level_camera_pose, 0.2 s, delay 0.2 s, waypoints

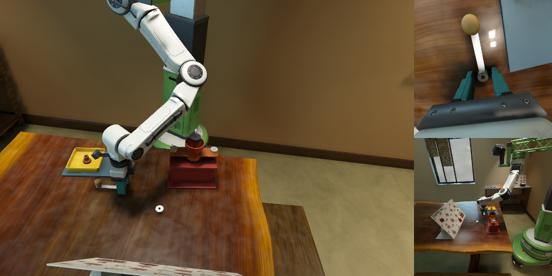R -227 782 677, 0 100 0, 1 0 100, 40. Base. Camera 800, 7 61 79, 99 -11 0
R443696419500600500501500600040 B500500500

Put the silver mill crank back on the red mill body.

R443696419500600500501500600016
